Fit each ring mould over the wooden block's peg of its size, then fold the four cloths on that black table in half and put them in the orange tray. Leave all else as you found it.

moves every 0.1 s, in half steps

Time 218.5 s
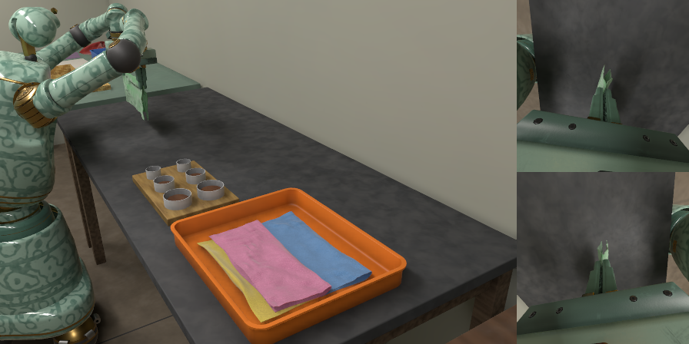C524 R398603663499600500413499450002e405561592 L368602719500600500587500550003e315570762

B499465500
B499460500
B500457500
B500454500
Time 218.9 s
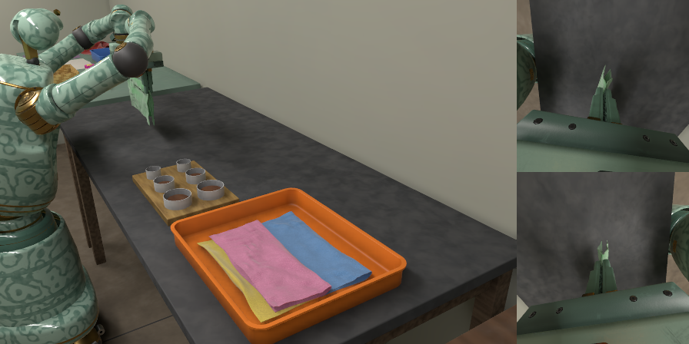C524 R407603646499600500413499450002e414561577 L378602702500600500587500550003e323570747

B499451500
B499447501
B499445501
B499442500
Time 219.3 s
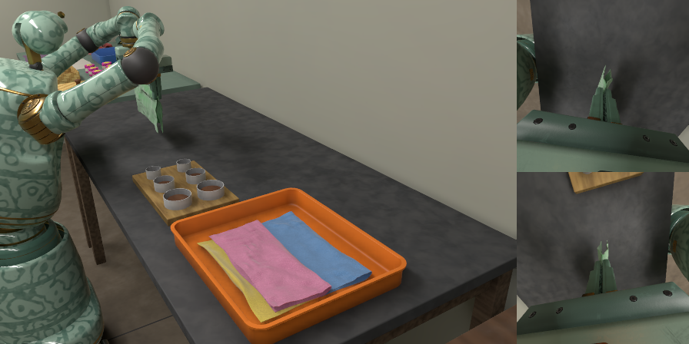C524 R418603625499600500413499450002e425561557 L389602681500600500587500550003e334570727

B499439500
B499438500
B499435500
B499433501
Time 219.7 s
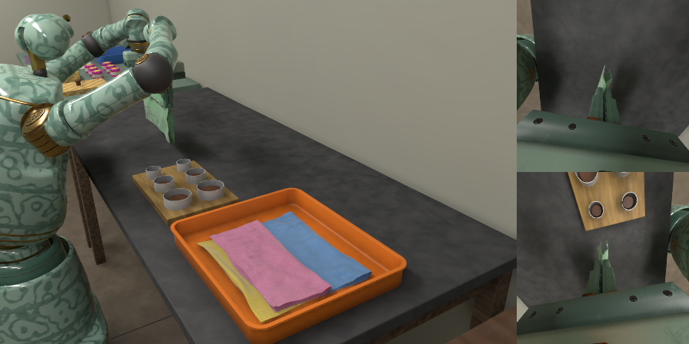C524 R432603601499600500413499450002e438561533 L403602657500600500587500550003e347570703

B499431501
B499431500
B499430500
B499428501
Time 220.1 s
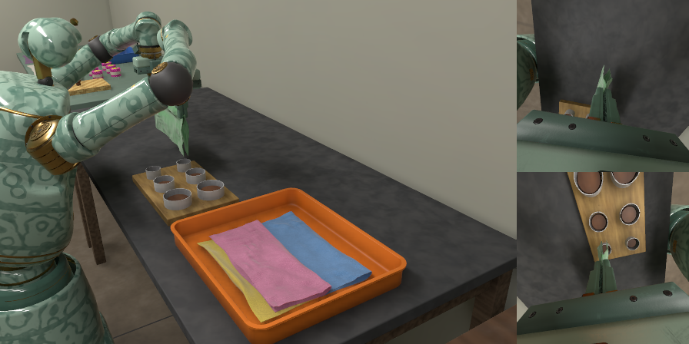C524 R447603574499600500413499450002e453561506 L418602629500600500586500550003e362570676

B499428501
B499428500
B499428500
B499429501
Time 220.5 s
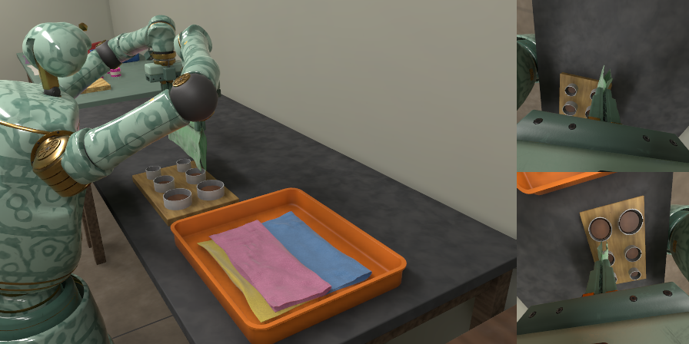C524 R463603546499600500414499450002e469561478 L433602601500600500586500550003e377570648

B499428501
B499430500
B499429500
B499432500
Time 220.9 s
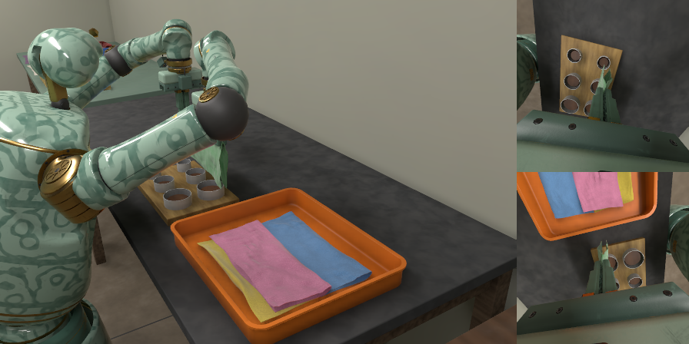C524 R478603518499600500414499450002e484561451 L448602574500600500586500550003e392570620

B499433500
L497500503 B499434501
B499436501
B499439500
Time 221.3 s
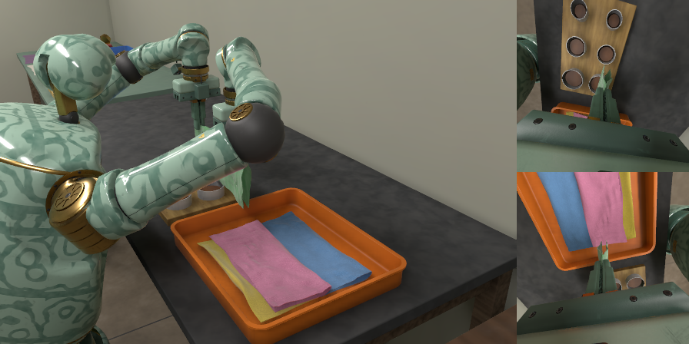C524 R492603493499600500414499450002e498561425 L462602549500600500586500551003e406570595

R499498501499500499500 B499440500
R501500499 B499443501
B499447500
B499449500
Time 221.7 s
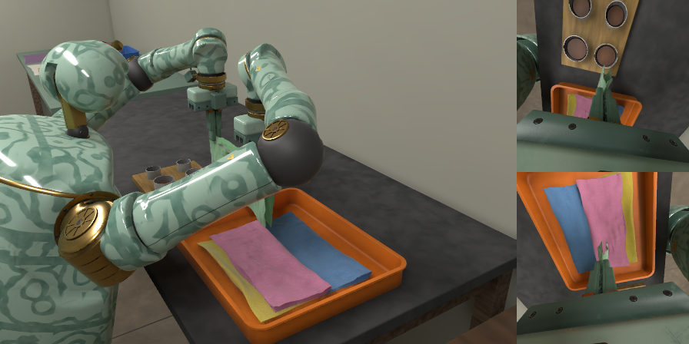C524 R504603472499600500414499449002e511561403 L474602527500600500586500551003e419570572

B499452500
B499455500
B500459500
B500462501
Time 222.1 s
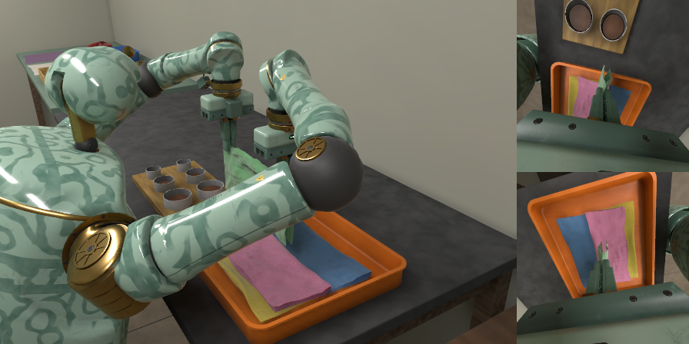C524 R513603455499600500414499449002e520561385 L483602510500600500586500551003e428570555

B499467501
B499470500
B500474500
B500478500
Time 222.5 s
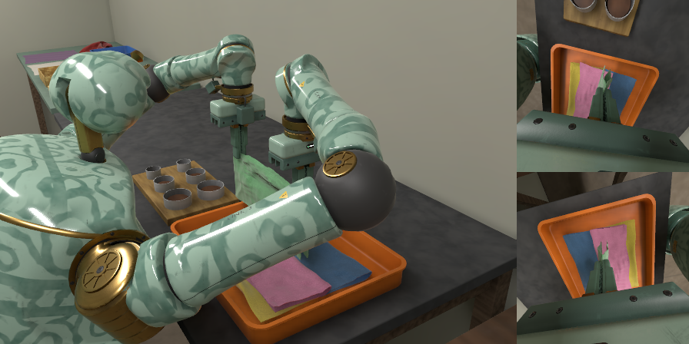C524 R519603444499600500414499449002e527561374 L490602499500600500586500551003e435570543

B500482500
B500486500
B500490500
B499494500
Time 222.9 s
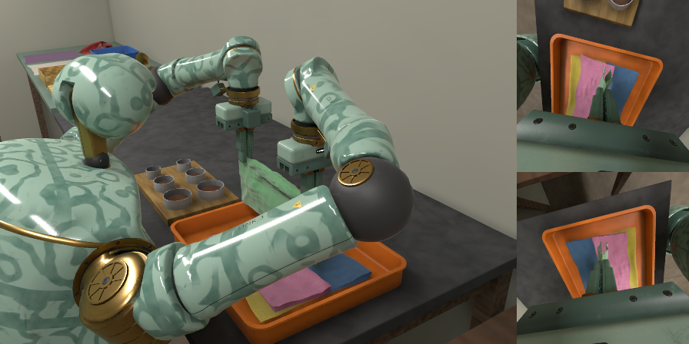C524 R522603439499600500414499449002e530561368 L492602494500600500586500551003e438570537

hold
hold
hold
hold
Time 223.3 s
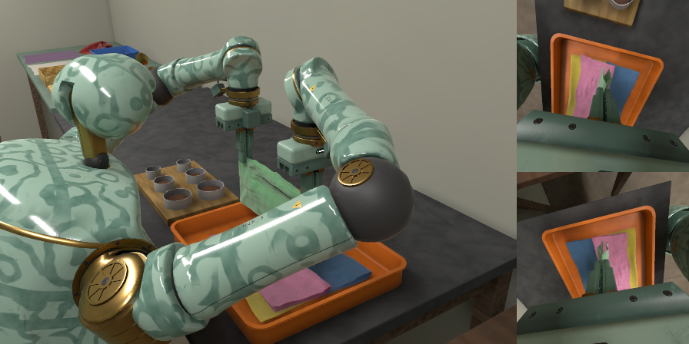C524 R522603439499600500414499449002e530561368 L492602494500600500586500551003e438570537

hold
hold
R499498499 L499498499
hold
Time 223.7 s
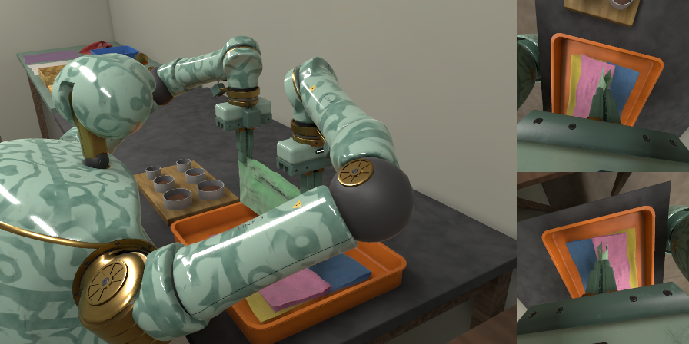C524 R522603439499600500414499449002e530561368 L492602494500600500586500551003e438570537

hold
hold
hold
R500506500 L499506501
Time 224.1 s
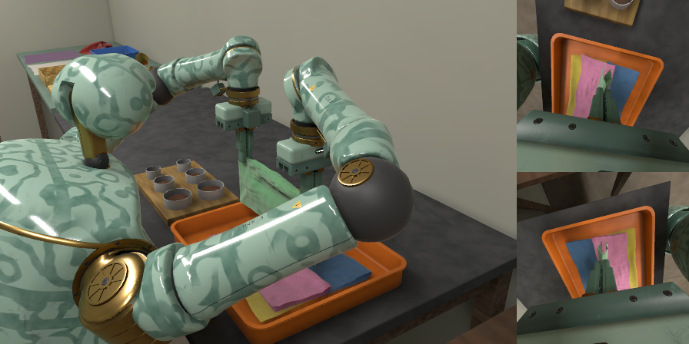C524 R522603439500600500414499449002e530561368 L492602494500600500586500551003e438569537

R499512499499500501500 L497512500499500501500
R499516499 L496518498
R497522497500500503500 L496522498498500504500
R495528497498502504500 L495528497498502504500
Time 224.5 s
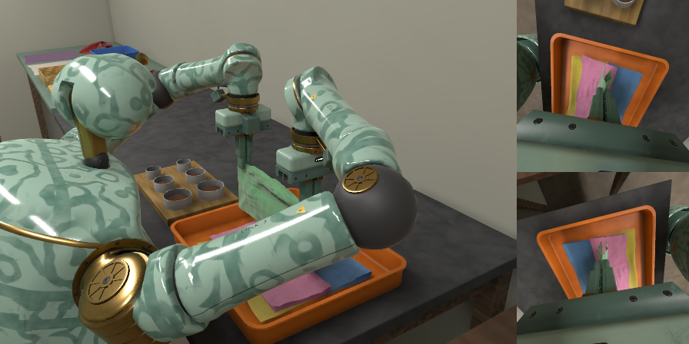C524 R521608438498600499414498449002e531563367 L491606494498600498586502551003e438572538

R496534496497502505500 L495536497498502504500
R499540499497500505500 L497540500497500505500
R501544501495500507500 L501544501497500508500
R510542505494502508500 L507544505495500510500
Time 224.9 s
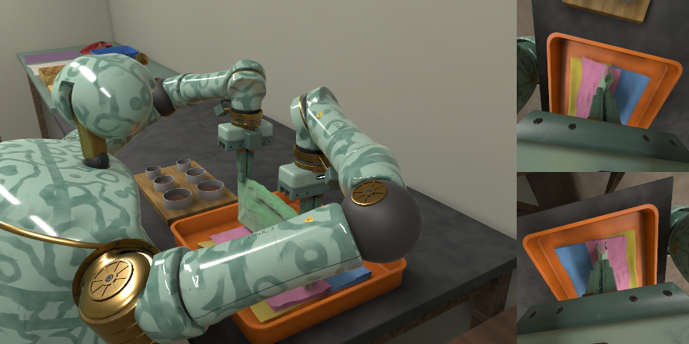C524 R521617438493600496414492450002e533568368 L491615494493600496586508550003e439577539

R516542509494500508500 L514542509494500511500
R522538513495500510500 L521538511495500510500
R525536513495500510500 L525536513495500510500
R526534514494500508500 L526534514495500510500
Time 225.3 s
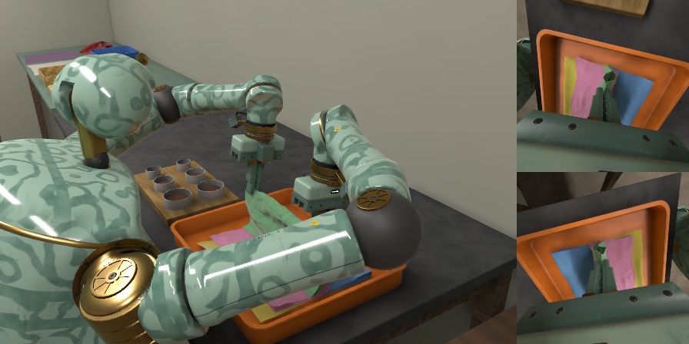C524 R526625441485599492414483451002e535573372 L496623496486599492585517549003e442582538

R525532516492500509500 L525534516495500510500
R526532517494500511500 L526534517492500509500
R527532516495500510500 L527534516492500509500
R527532516495500510500 L528530513495500510500
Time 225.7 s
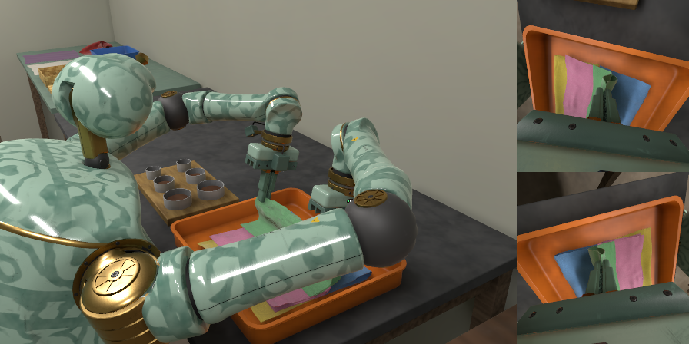C524 R532632444478597487416474452002e536577378 L502630500478597487584526548003e447585535

R527530516495500510500 L526528514497500508500
R527528516495500507500 L527528516495500507500
R527526516495500507500 L527526516494500508500
R526522517495500507500 L526524514495500507500
